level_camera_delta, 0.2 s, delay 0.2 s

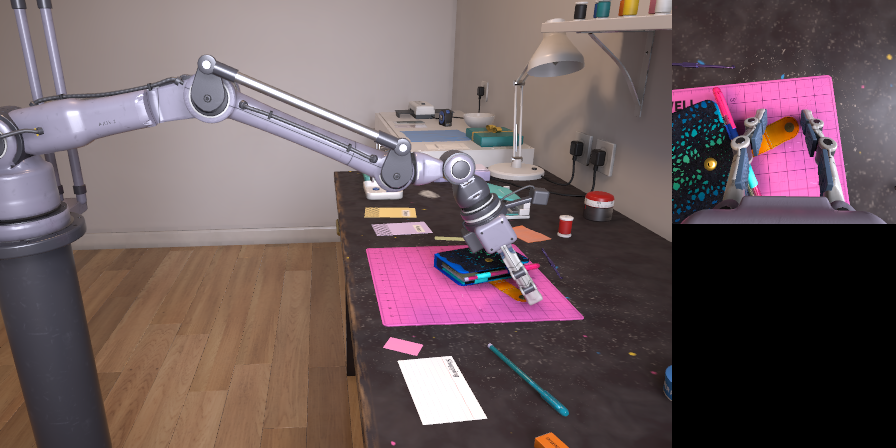R 308 393 786, 53 85 -5, -9 0 -100, 46. Camera 416, -1 33 94, 100 2 0

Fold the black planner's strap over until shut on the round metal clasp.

R499500504500500500499
